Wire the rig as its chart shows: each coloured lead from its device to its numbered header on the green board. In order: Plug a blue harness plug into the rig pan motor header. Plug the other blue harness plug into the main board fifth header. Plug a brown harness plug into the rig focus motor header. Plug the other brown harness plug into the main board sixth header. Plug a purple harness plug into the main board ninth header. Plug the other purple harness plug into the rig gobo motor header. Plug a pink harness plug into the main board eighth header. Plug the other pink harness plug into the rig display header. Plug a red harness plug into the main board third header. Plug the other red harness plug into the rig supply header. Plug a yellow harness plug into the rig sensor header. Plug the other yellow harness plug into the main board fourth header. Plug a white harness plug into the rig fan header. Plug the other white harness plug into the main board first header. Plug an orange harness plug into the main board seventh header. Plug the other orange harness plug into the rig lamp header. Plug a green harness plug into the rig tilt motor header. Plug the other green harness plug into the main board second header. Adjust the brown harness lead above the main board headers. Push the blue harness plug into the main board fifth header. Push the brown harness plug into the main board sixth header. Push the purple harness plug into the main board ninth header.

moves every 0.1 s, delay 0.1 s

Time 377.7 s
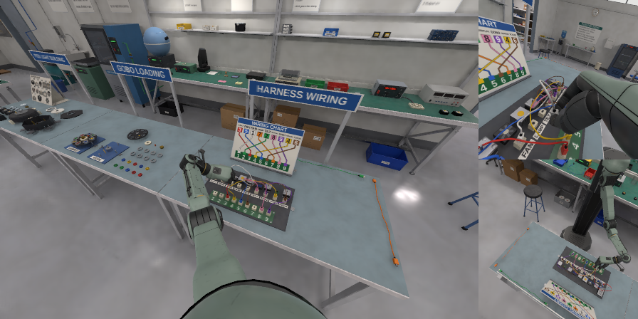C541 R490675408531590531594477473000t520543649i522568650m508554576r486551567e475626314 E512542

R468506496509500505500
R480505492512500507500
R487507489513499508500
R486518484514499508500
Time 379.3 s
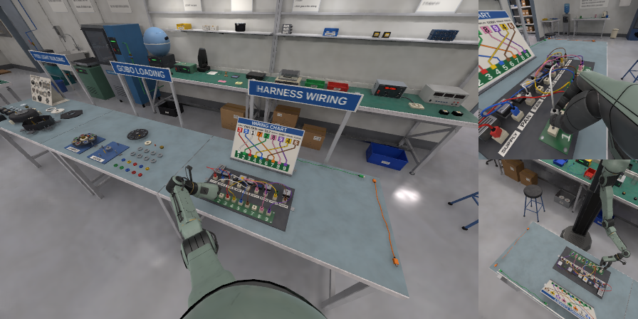C541 R469693402515580558596502472000t520543649i522568650m508554576r486551567e471639299 E512542

R492511502500497498500
R497508501
R500506501
R502505500
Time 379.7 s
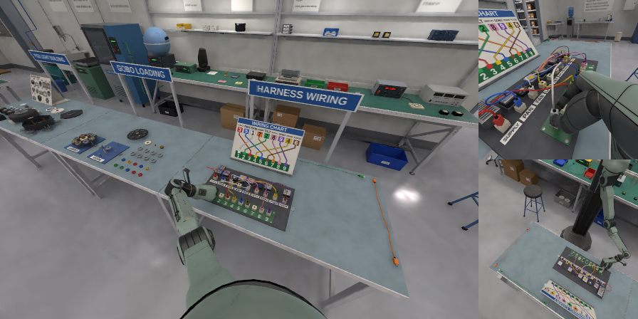C541 R467697403516580558597499475000t520543649i522568650m508554576r486551567e469637301 E512542

R502504500
R502504500
R501504500
R501504500
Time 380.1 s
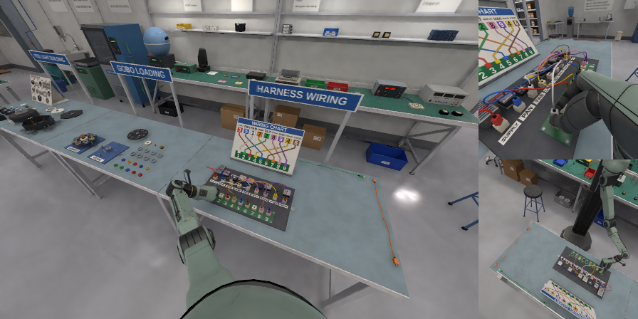C541 R467698403515580558597499475000t520543649i522568650m508554576r486551567e469636301 E512542

R500505500
hold
hold
R500505501t500517494i503482493
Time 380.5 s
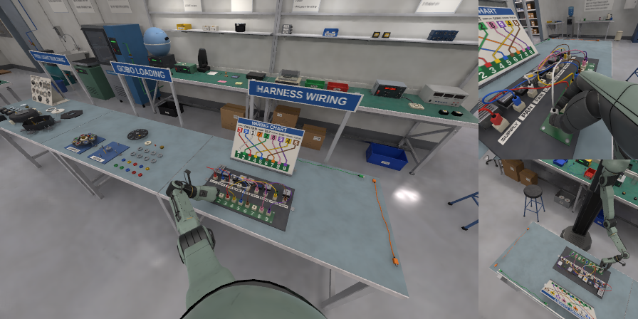C541 R467699404515580558597499475000t521543649i522568650m508554576r486551567e469636302 E512542

R500507501t501519493i504479492
R500508500t501520493
R500509500
R500511501
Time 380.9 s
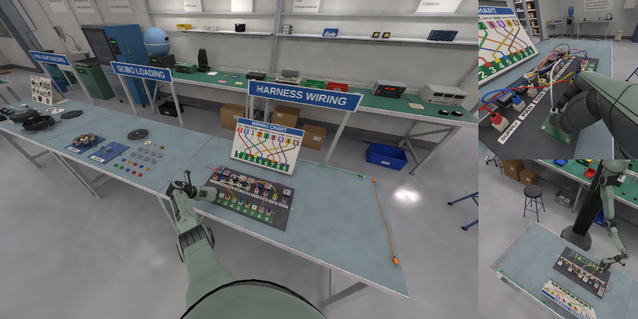C541 R467700404516579559597499475000t521544648i523568651m508554576r486551567e469636303 E512542

R501512501
R501510501
hold
R500507501
R500505501
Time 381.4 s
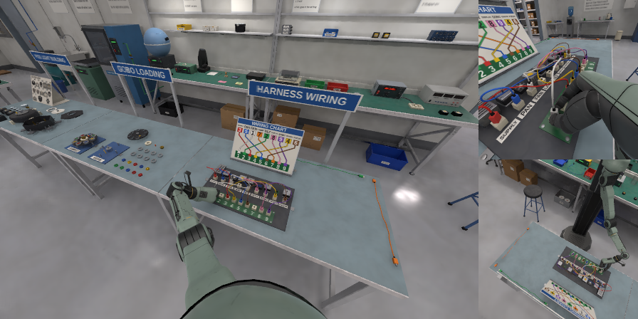C541 R467701404516579559597500475000t521544648i523568651m508554576r486551567e468635304 E512542

R500503501
R500502501
hold
hold
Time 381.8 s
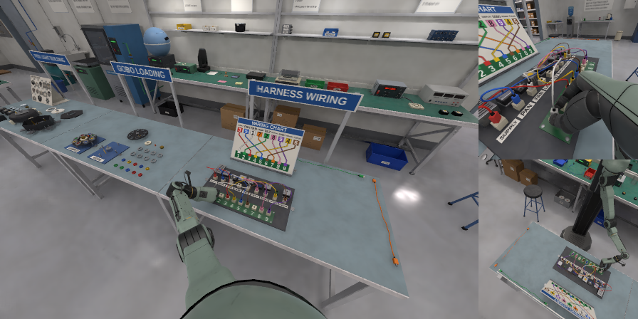C541 R467701403515580558597499475000t521543648i523569651m508554576r486551567e469635303 E512542

Rt501510497i501489496
Rt500501500i500499500
Rt500499500i500501500
hold
Rt500499500i500500499
Rt500499500i500501500
Rt500495500i500505500m500500501r500500501
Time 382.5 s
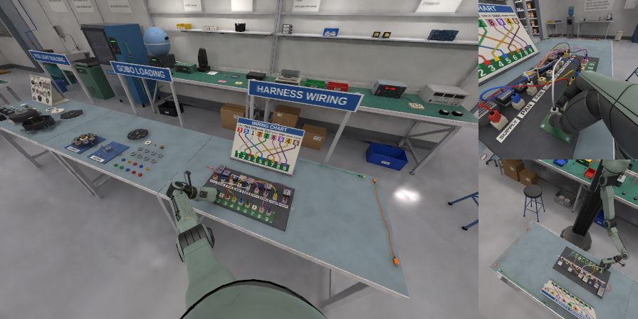C541 R467701403515580558597499475002t521542649i523571651m508554576r486551567e469635303 E512542

Rt499491500i498509500m500499506r500498506
Rt498490500i497507499m500498509r500499506
Rt499495500i498503499m500498509r500499506
Rt499500500i499499500m500500506r500499506
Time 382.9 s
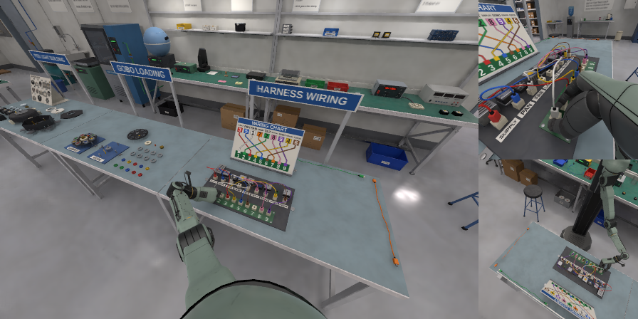C541 R467702403515580558597499475014t520533649i521579650m508552583r486550573e469635302 E512542

Rt500503500m500500503r500499505
Rm500500503r500499504
Rm500500502
R500497498
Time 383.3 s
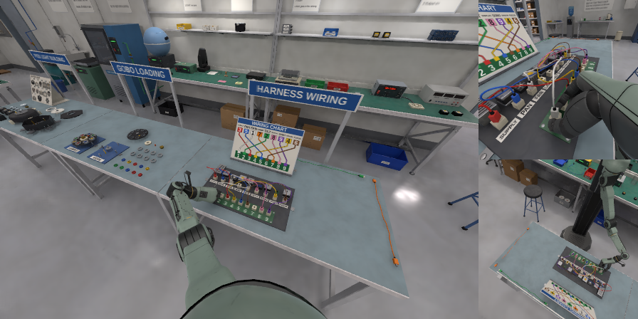C541 R467701403515580558597499475011t520535649i521578650m508552588r487549579e469635303 E512542

R499491495501500500500
R498483490
R497474485
R498468483500499500500
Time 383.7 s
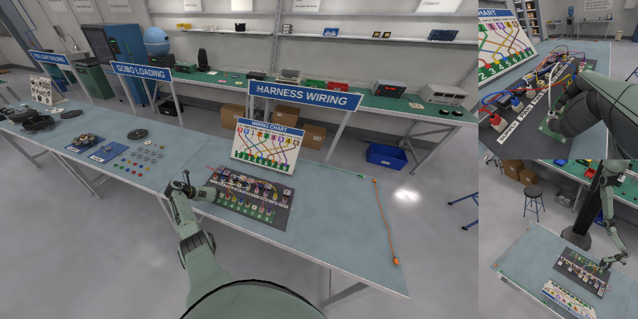C541 R466696400515579559597500475011t520535649i521578650m508552589r487548580e470639299 E512542

R503464484499498499500
R509463485497498498500
R524469485494494495500
R543478484489490492500
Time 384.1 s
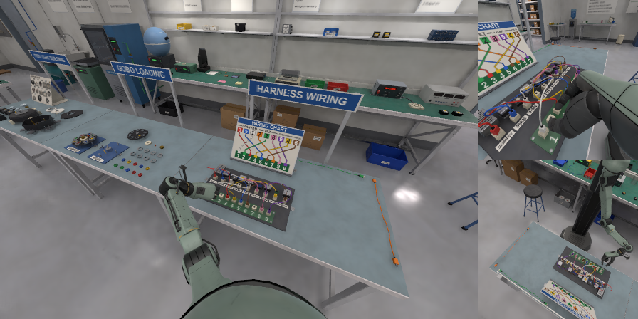C541 R469680393514581557598498479011t520535649i521578650m508552589r487548580e473646291 E512542

R554487484485489489500
R557492484482489487500
R557496485479489487500
R556498486477490486500
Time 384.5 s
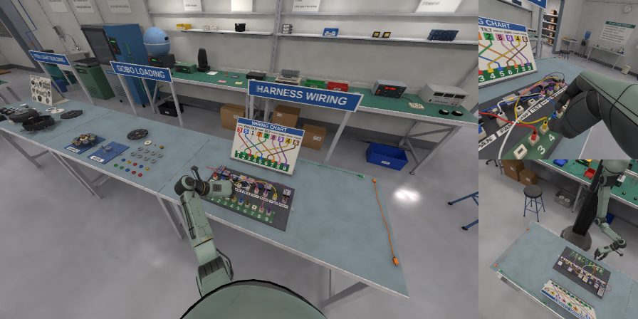C541 R492675385519590538598480500011t520535649i521578650m508552589r487548580e484653284 E512542

R556500485474491486500
R556500485472491487500
R555501486470492488500
R554501487469493489500
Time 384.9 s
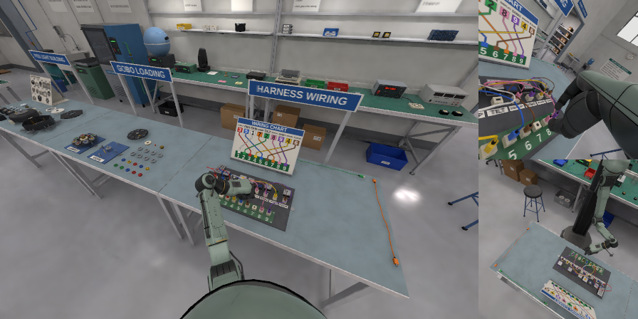C541 R517675376533594504591467526011t520535649i521578650m508552589r487548580e492656283 E512542

R551501488469494491500
R546502489470495493500
R536501492476496495500
R525501494483497497500
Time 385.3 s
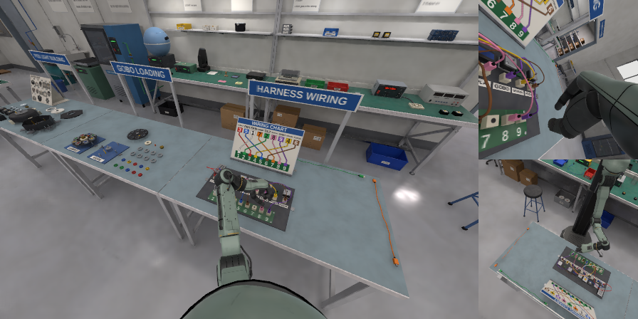C541 R539675369545583466584474547011t520535649i521578650m508552589r487548580e498654287 E512542

R513500497490498499500
R504499499
hold
hold
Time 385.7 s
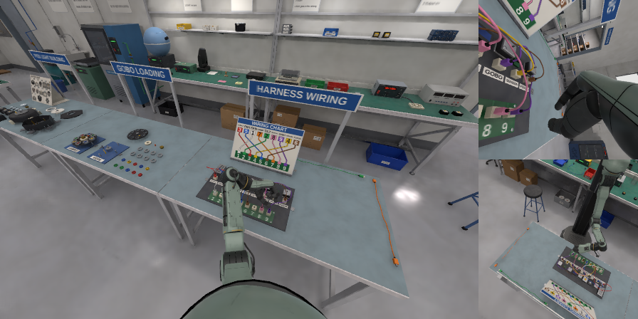C541 R544675368547577457583479552011t520535649i521578650m508552589r487548580e501652290 E512542

hold
B501500497
B505500491
B510500482
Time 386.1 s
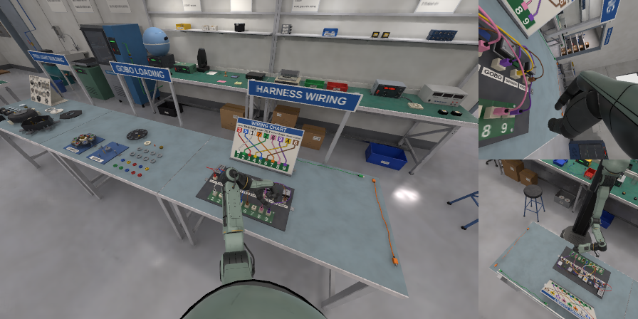C541 R544675368547577457583479552011t520535649i521578650m508552589r487548580e500653290 E512542

B515500474
R502502501 B519499466
B523499458
R502500500500501500500 B527499453
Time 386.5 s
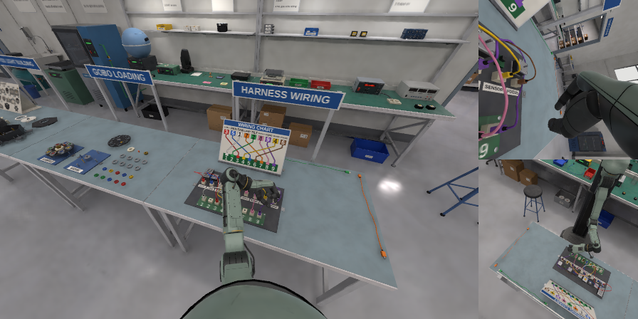C541 R544675368547577457583479552011t520535649i521578650m508552589r487548580e499653288 E512542

B530499448
B532498443
B534498439
B536498437
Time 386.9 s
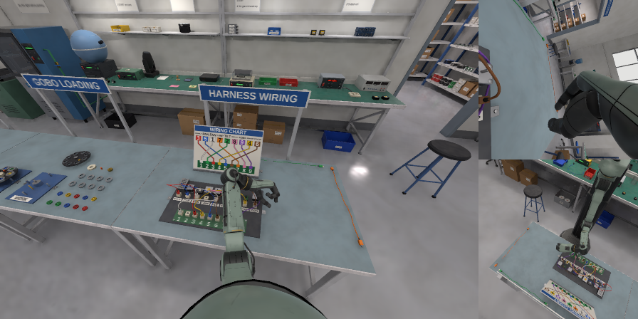C541 R544675368547577456583479552011t520535649i521578650m508552589r487548580e499652288 E512542

B537498436
B537498435
B536498435
B535498437
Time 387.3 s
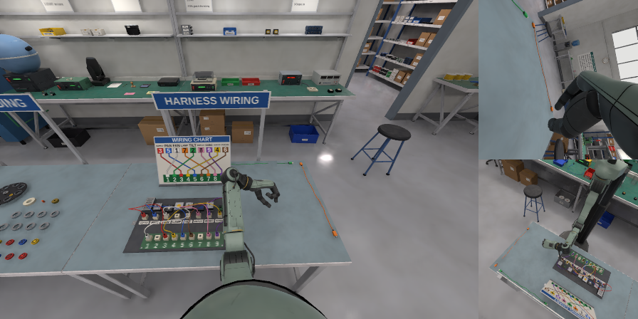C541 R544675368547577456583479552011t520535649i521578650m508552589r487548580e501652290 E512542

B533498441
B531498445
B529498450
B525498456
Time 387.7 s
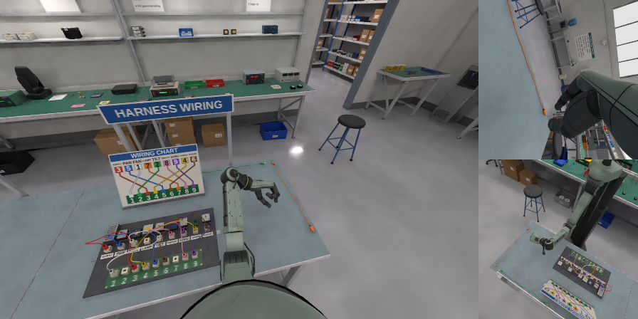C541 R544675368547577456583479552011t520535649i521578650m508552589r487548580e499652288 E512542

B521499464
B517499471
R499499499 B513499478
B508499485
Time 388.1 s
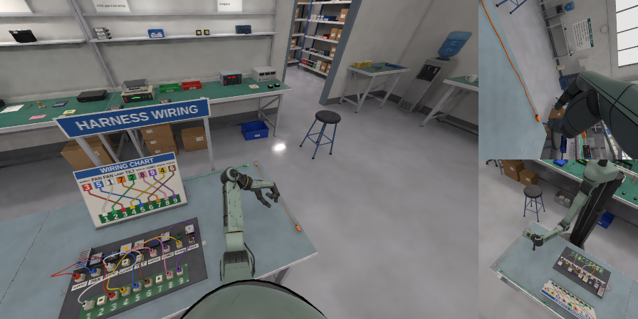C541 R544675368546577456583479552011t520535649i521578650m508552589r487548580e500652289 E512542

R498499500
R498499499
hold
hold
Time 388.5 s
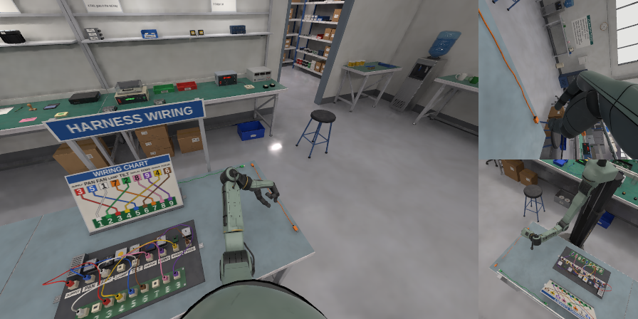C541 R544675368547577456583479552011t520535649i521578650m508552589r487548580e501652290 E512542

hold
E502501
E517501
E545500
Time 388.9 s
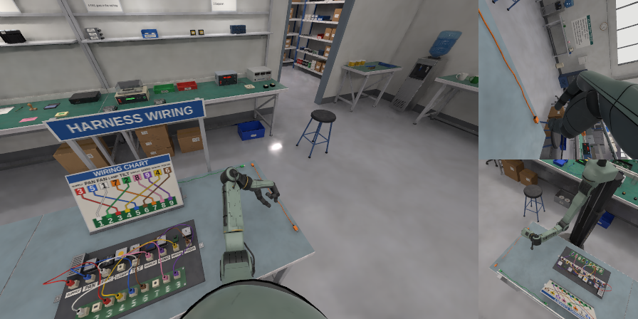C541 R545675367546577456583479551011t520535649i521578650m508552589r487548580e501652290 E512542

E577500
E600500
E604500
E588500
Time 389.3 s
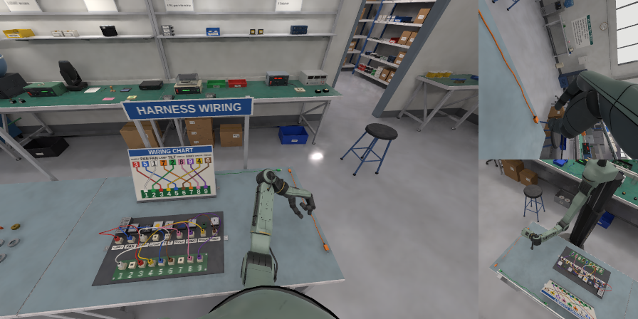C541 R588675346530577444595479522011t520535649i521578650m508552589r487548580e521652287 E531542

E556500
hold
hold
hold
